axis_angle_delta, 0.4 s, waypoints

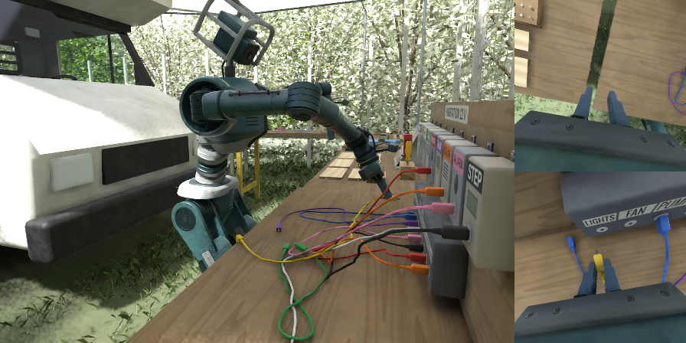R 574 -30 83, 49 2 -87, 2 -100 -1, 14. L 338 373 231, 20 0 -98, -1 -100 0, 28. Base. Camera 550 -1180 368, -33 93 -18, 94 34 -2

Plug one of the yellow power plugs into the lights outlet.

right position: 1.4 -0.2 -1.8; rotation: 0.01 -0.25 -0.97 1.7; gripper: 0.0
left position: 0.0 0.0 0.0
